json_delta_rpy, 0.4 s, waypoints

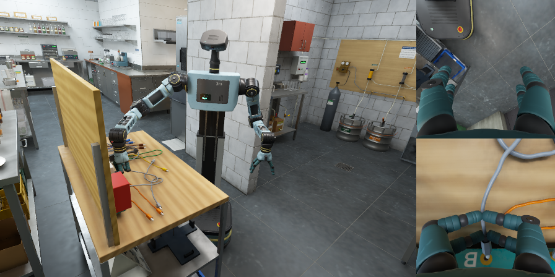R 507 -433 885, -1 0 -100, 75 66 0, 0, tips 19 -11 108, 19 2 109, -19 9 109, -19 -10 109. L 272 339 834, 0 0 -100, 0 100 0, 112, tips 19 66 131, 19 -66 131, -19 -66 131, -19 66 131. Base. Camera 1498 46 1540, -92 -4 -39, -6 100 5

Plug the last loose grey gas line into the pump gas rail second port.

{"right": {"position": {"x": 5.7, "y": -6.6, "z": -3.6}, "rotation": {"roll": -0.8, "pitch": -0.7, "yaw": -2.5}, "thumb": {"thumb_x": 0.0, "thumb_y": 6.2, "thumb_z": -4.5}, "index": {"index_x": 0.0, "index_y": -9.9, "index_z": -8.9}, "middle": {"middle_x": 0.0, "middle_y": -11.3, "middle_z": -8.5}, "ring": {"ring_x": 0.0, "ring_y": 11.3, "ring_z": -7.6}}, "left": {"position": {"x": -0.1, "y": -0.1, "z": 0.1}, "thumb": {"thumb_x": 0.0, "thumb_y": 0.1, "thumb_z": 0.0}, "ring": {"ring_x": 0.0, "ring_y": 0.1, "ring_z": -0.1}}, "base": {"forward": 0.1, "left": -0.1, "turn_left": 0.0}}
